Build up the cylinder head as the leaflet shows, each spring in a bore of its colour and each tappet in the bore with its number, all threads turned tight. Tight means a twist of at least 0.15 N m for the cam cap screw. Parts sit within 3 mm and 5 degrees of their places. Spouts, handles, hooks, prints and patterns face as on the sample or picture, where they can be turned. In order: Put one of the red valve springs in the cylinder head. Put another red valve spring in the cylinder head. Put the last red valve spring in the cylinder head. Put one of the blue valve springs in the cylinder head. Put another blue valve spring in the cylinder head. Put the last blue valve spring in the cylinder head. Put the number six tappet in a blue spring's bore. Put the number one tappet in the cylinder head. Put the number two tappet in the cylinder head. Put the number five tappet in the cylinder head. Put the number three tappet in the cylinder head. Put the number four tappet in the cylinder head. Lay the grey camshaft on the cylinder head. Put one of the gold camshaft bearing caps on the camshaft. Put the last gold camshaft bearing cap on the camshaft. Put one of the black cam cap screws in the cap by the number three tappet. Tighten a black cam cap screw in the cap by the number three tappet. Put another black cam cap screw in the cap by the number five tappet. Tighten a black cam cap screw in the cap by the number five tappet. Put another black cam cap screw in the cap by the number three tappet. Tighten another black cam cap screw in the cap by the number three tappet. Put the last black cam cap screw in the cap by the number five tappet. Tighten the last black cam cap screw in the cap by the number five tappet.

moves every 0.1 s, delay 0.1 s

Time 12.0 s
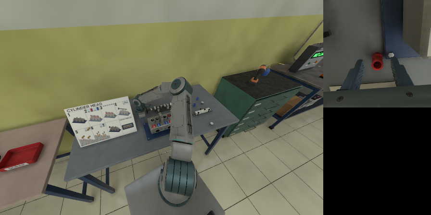C544 R458686400500600500534500406047e525581366 E471545

hold
R500500499500500500460
R500500499500500500460
R500500500500500500468
hold
hold
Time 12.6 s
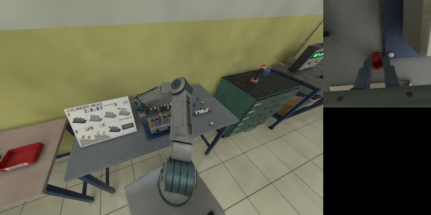C544 R458686399500600500534500406020e525581366 E471545

hold
R500487500
R501473500
R503459499
R505451497
R509447494
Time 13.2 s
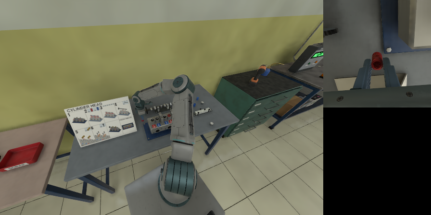C544 R458676399500600500534501406020e527575364 E471545

R514448489e516466476
R523456482
R531465476
R538477472
R540489470
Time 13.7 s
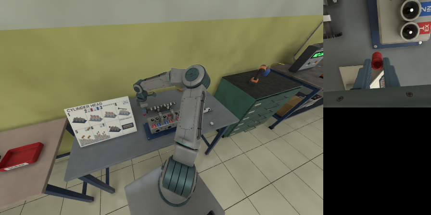C544 R468651392500600501535501406020e538557350 E471545

R532501476
R521509484
R509508493
R503503498
hold
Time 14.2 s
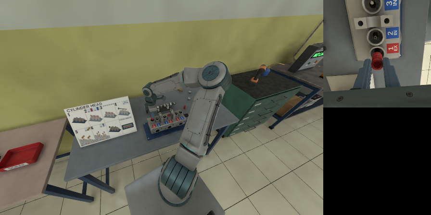C544 R482651381500600500535500406020e549551340 E471545

hold
R499508501
R499515501
R499519500
R500519500
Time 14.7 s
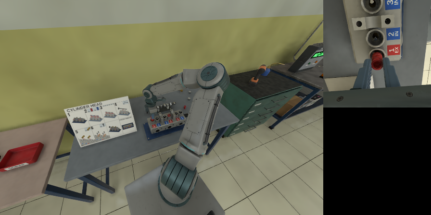C544 R482655381500600500535500406020e548553342 E471545

R500516499
R501511500
R500505500
hold
hold
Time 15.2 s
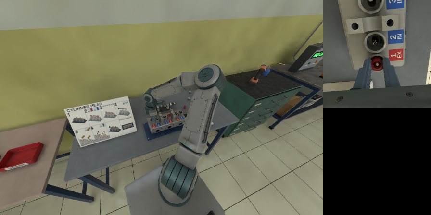C544 R482661381500600500534500406020e548556345 E471545

hold
R500500500500500500526
hold
hold
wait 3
R500489500
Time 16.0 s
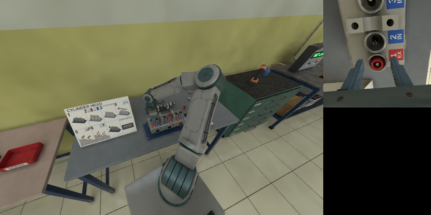C544 R482661381500600500534500406046e548556345 E471545

R501478503e501489489
R507471513
R513471526
R518482537
R521496543
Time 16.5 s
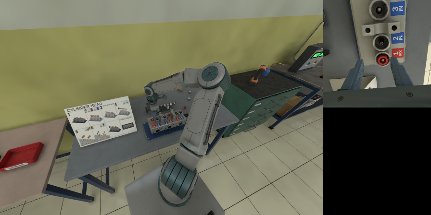C544 R485650387500600500535500406046e550553341 E471545

R522506545
R523510545
R524513544
R526515542
R529515539
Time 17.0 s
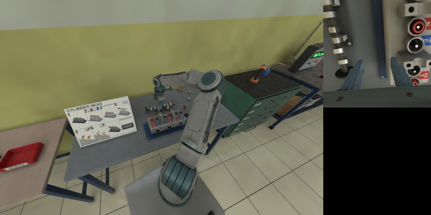C544 R497652410500600500534500406046e553564349 E471545

R532515536
R536515533e505520510
R538515530
R541515526
R544515522
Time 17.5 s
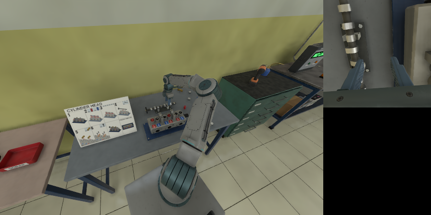C544 R515661430500600500534500406046e556577356 E471545

R546514519
R546514515
R546515513
R547516513
R546518513
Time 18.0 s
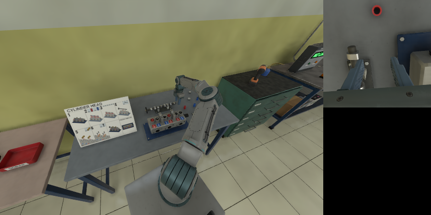C544 R539669439500600500534500406046e563589357 E471545

R542519511
R531519508
R519517505
R508510503
R502503501
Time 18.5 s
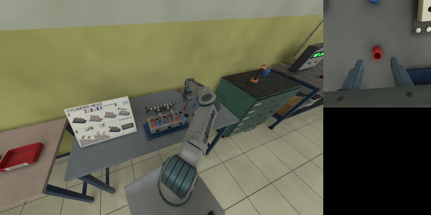C544 R558678444500600500534500406046e565601359 E471545

hold
hold
R499507499
R497514498
R497517498
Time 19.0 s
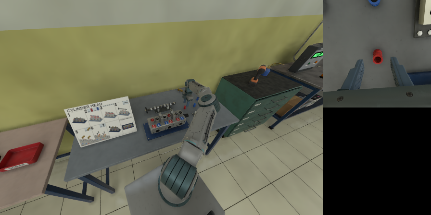C544 R559680445500600500534500406046e565602359 E471545

R498515499
R498509499
hold
R500500500
hold
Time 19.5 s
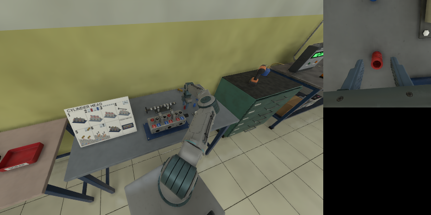C544 R557686444500600500534500406046e565604359 E471545

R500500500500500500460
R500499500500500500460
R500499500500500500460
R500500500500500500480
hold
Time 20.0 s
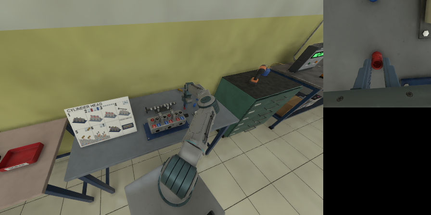C544 R558686444500600500534500406020e565605359 E471545

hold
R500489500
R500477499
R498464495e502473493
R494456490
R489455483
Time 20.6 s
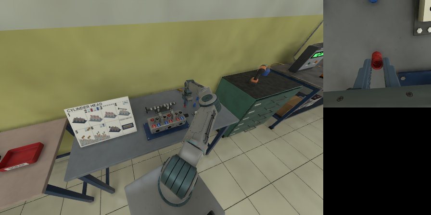C544 R557678443500600500534500406020e566599358 E471545

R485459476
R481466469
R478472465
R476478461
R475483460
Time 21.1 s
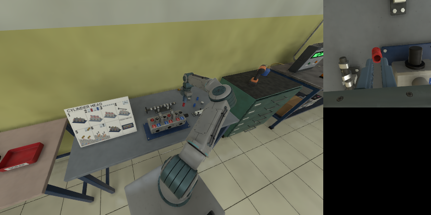C544 R549658430501600501534500406000e571578347 E471545

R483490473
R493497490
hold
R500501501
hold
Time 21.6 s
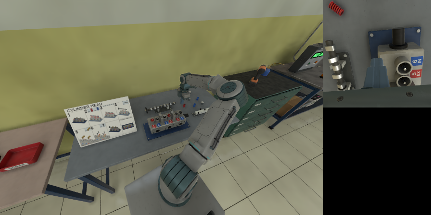C544 R542653418500600500534500406000e573570339 E471545

R500501500500499499540
R503504504501497498540
R505507509502494495526
R508511515504490493500
R509515519505487491500
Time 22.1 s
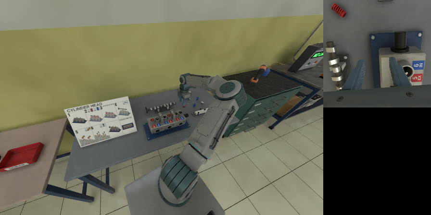C544 R543655420504600502539500408041e572570341 E471545

R511516520506486490500
R511516520506486490500
R510515520507486490500
R510515520507487491500
R509515520508487491500
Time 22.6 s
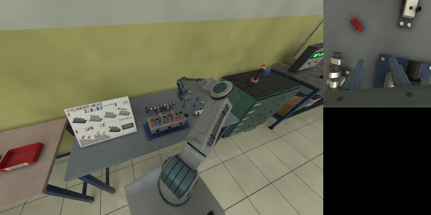C544 R548663431519597515560500420041e569575346 E471545

R510516521508486492500
R510515521509486492500
R510514522509486492500
R508515521509486493500
R508515522510486494500
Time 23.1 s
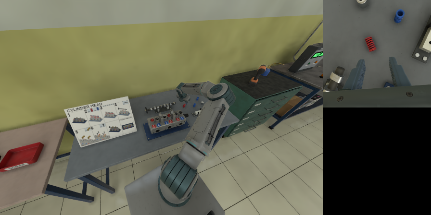C544 R554671442527590535579500438041e568579349 E471545

R508514521510487494500
R507513519510488495500
R505510516508490496500
R504507510505493497500
R502503505503496499500
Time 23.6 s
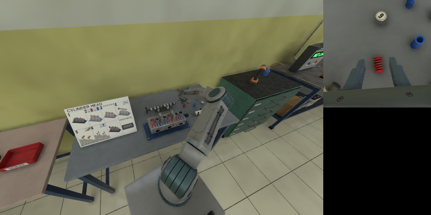C544 R557678453525579555591500458041e570585351 E471545

hold
R500500500
hold
hold
R500500499 B501500500
R500500498 B502500499
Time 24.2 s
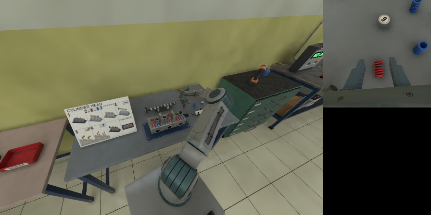C544 R558679454524578558592500461041e571587351 E471545

R501500497 B503500498
R501499496 B505500497
R502499495 B506500497
R501500495 B507500496
R500500493500499500500 B508500496
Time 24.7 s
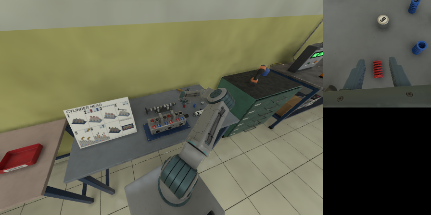C544 R558679453524578558592500461041e572586350 E471545

R500500492e500493497 B510500495
R500500492e500493497 B511500494
R500500491500499500500e503496496 B511500494
R500500490 B512500494
R500500489500499500500 B513500494
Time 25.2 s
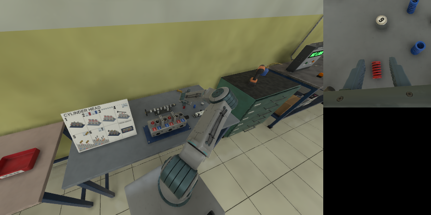C544 R558679448523577559593500463041e573583347 E471545

R498500490 B515500493
R499500489500498500500 B515500493
R499500488 B516500492
R500500487500499500500 B516500492
R499500488500499500500 B516500492
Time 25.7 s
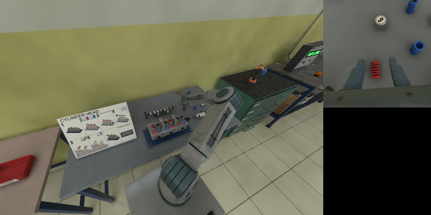C544 R558679443522577559594500465041e576581344 E471545

R498500488499498500500 B516500492
R498499487 B517500492
R498500487500498500500 B518500491
R498501487 B517500492
R499500487500499500500 B517500491
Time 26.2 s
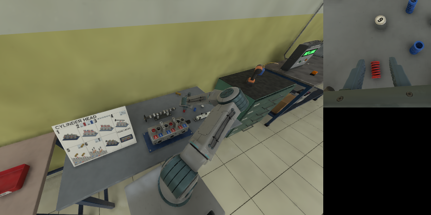C544 R557679436520578560595500468041e578578340 E471545

R499499487500498500500 B517500492
R498500487 B517500492
R498500488500498500500 B516500492
R498500489 B515500492
R498500489500499500500 B515500492
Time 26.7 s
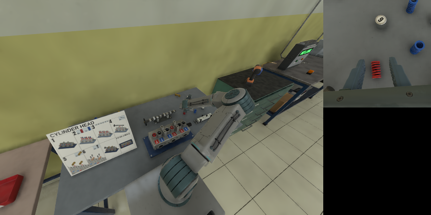C544 R557679429519577560596500470041e581577336 E471545

R498500489500498500500 B515500493
R498500490 B514500494
R499500490500499500500 B513500494
R498500491500499500500 B512500494
R498500492500499500500 B511500495
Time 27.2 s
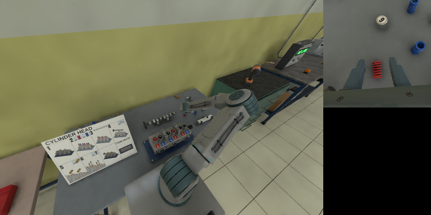C544 R556679423517577561596500473041e583576333 E471545

R498500493500499500500 B510500495
R499500494500498500500 B509500496
R499500494 B507500496
R498500495 B506500497
R498499496 B505500498
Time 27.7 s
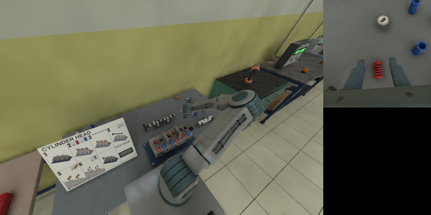C544 R555679419516577561597500475041e585575330 E471545

R498500498500499500500 B504500499
R498500499 B503500499
hold
R498500500
hold
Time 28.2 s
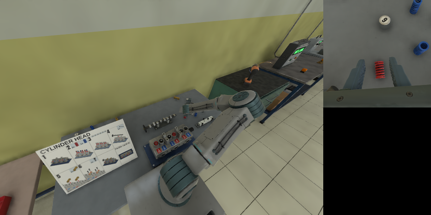C544 R554679418515577561597500476041e585575330 E471545

hold
R500501500496500501500
R501503500492500502500e492493505
R501503501487500503500e490493507
R501504501484500504500e491497508
